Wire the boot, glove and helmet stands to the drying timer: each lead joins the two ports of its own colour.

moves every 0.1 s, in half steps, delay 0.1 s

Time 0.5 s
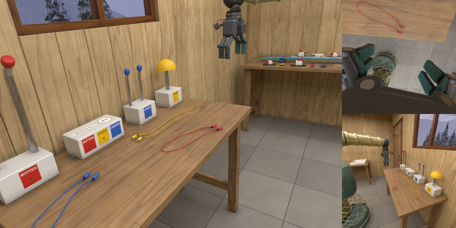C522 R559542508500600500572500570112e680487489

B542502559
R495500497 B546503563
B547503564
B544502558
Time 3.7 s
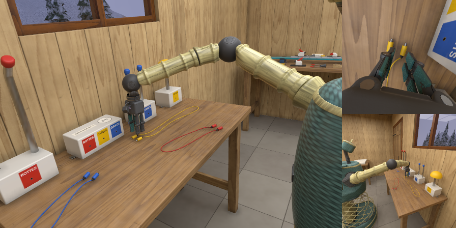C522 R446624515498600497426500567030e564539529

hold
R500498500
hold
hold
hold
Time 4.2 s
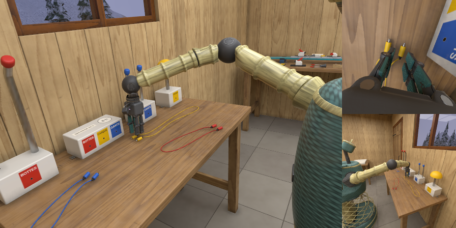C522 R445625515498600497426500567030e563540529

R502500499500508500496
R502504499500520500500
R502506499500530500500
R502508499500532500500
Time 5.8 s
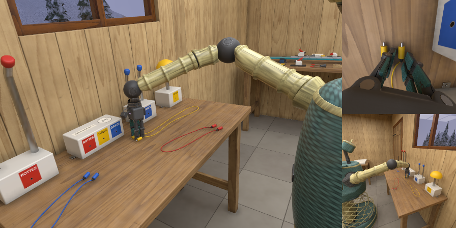C522 R446630515497600498445500583026e562540528

hold
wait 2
R502498499500500500490
R502498499500500500490
R500498500500500500474
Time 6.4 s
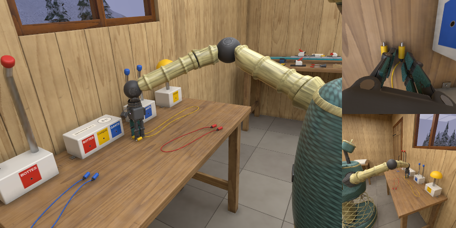C522 R446630515497600498445500583020e562539528

hold
R499500498
hold
hold
hold
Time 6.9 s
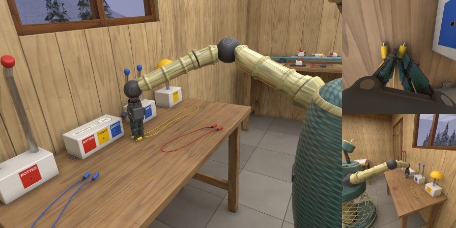C522 R446630515497600498445500583014e562539528

R508484498
R518466497
R537450506500502500500
R553448521499506498500e556470524
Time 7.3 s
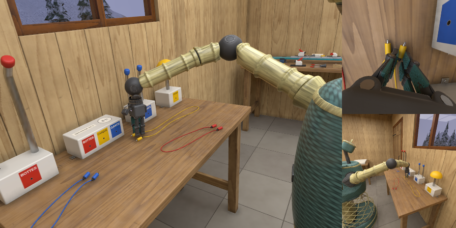C522 R449626515497600498445500583014e565537529

R568452543499514498500e572474534
R577464562500522500500e583478539
R580478571498528501500
R579488576498534501500
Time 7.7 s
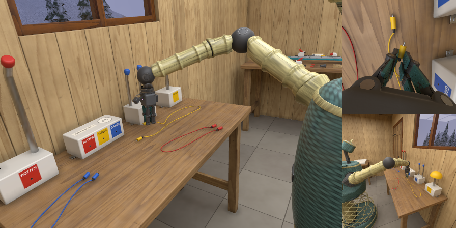C522 R466616528496600498459500591014e585530538

R578494580499536498500e581492532
R577494583499536498500e579500530
R575496585500538500500e578502528
R573498584500538500500e575504525
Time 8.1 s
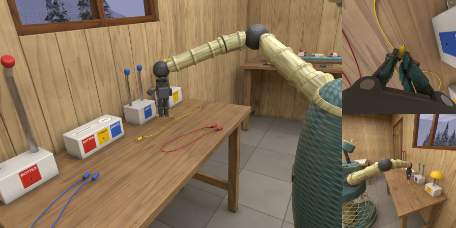C522 R481615544495600499482501598014e599529543

R571498584502536499500e570506522
R570500587502536499500e567506519
R568500587500538500500e563508518
R566502588500536500500e559514517
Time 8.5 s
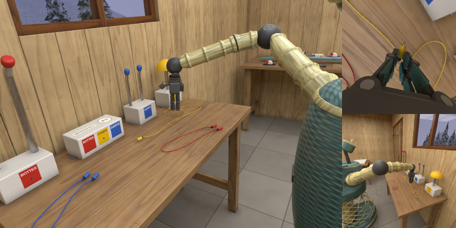C522 R497615563494600500511500599014e615531548

R564504590502536499500e554514514
R563504593502536499500e551514511
R559504594502536499500e542514509
R553506595502536501500e534516509
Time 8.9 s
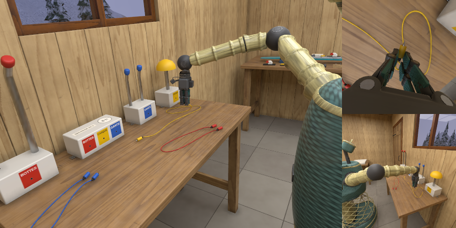C522 R512616583494600502538500592014e628534551

R539508597502530501500e515516508
R525510599502522499500e494520508
R501512587502514499500
R479514568
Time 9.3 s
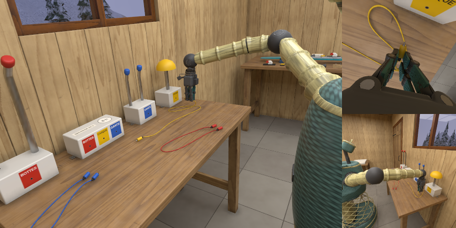C522 R520619607494600503557501582014e629539554

R471510545
R473506524502500499500
hold
R496500499
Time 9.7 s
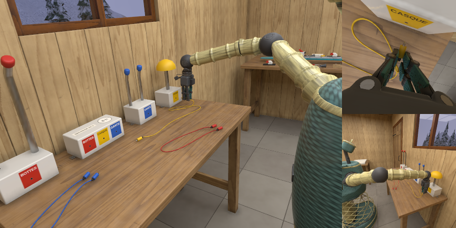C522 R515621614495600503558500582014e621541554

hold
hold
hold
hold
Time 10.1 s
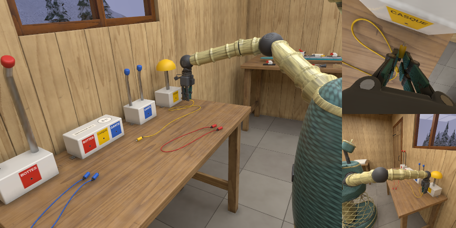C522 R515621614495600504558500582014e621541553

hold
R497496497
hold
hold
hold
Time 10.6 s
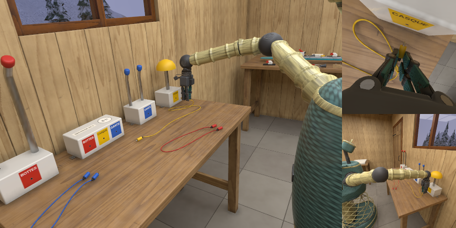C522 R515621614495600504558500582014e621541553

R487498504
R473498507
R469500509
R475500509
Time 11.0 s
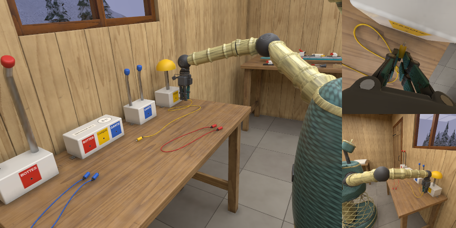C522 R510621615495600503557500582014e615541553

R481500507
R487502506
R488502508
R484500511
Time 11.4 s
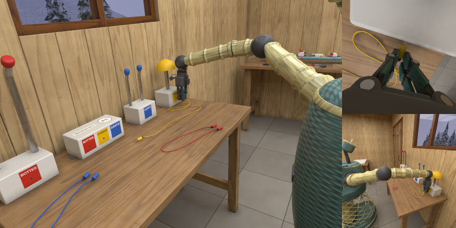C522 R507621617495600504558500582014e611542552

R482498511
R481498514
R483498513
Re501508502
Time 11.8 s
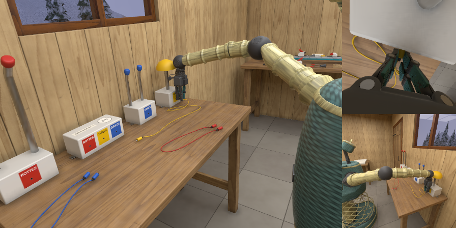C522 R505621619496600502557500582014e606544552

hold
hold
R497500503
R504500499
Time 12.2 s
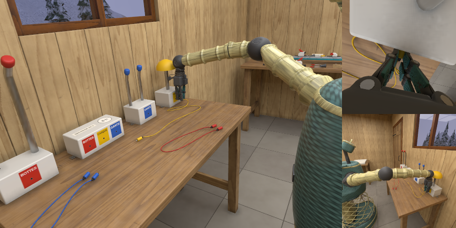C522 R505621619496600502557500582014e606545552

R505500496
hold
hold
R499498498500500500500
hold
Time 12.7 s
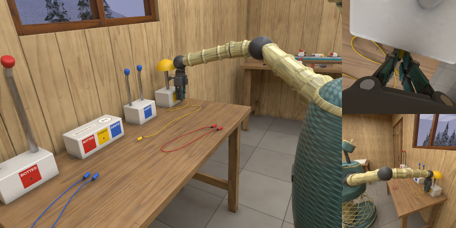C522 R505622618495600504558500582014e608544552

hold
hold
R499498498
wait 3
R502498499500500500517
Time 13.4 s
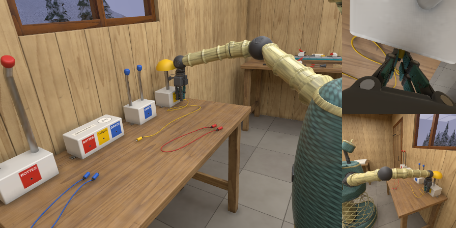C522 R505622618495600504558500582014e608544552

hold
hold
hold
hold
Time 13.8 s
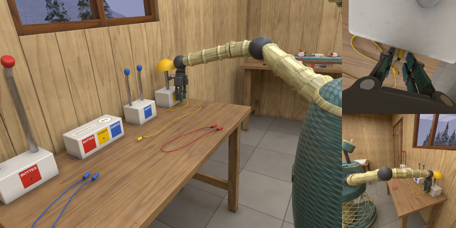C522 R505622619495600504558500582031e608544552

R502488491
R505472482
R503462458
R495462429500498500500
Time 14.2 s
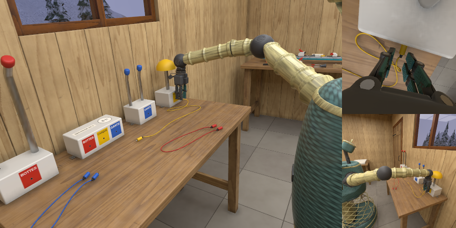C522 R506618616495600504558500582031e610542552

R486472404500490500500e527468493
R479484387499478498500e523476494
R476494384498466499500e511482495
R474498385498454499500e502484493
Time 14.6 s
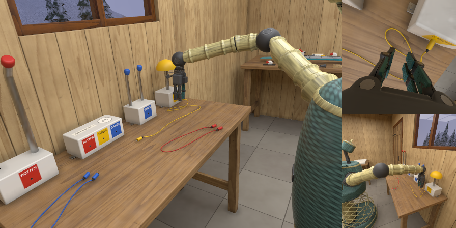C522 R502613595494600504548499588031e616535550

R472498385499448496500e496488493
R472498385499448496500e488490493
R467500387497446497500e479492491
R462500392497446497500e468494490
